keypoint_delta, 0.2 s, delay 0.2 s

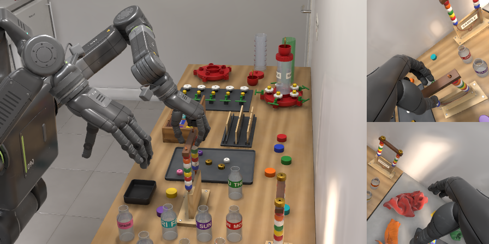R -149 482 823, 0 100 0, 98 0 -20, 96, tips 15 -12 123, 21 106 124, 4 106 125, -13 107 122, -28 104 102. L -18 681 1224, 0 100 0, -98 0 20, 29, tips 15 -25 124, 24 -69 126, 6 -69 125, -10 -40 66, -21 -40 59. Base. Camera 914, -2 46 89, 100 5 0

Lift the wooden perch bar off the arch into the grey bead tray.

R500500500 L499500500510500498490500502t500495500i500506500m500505500r500500500l500500499 B500500500
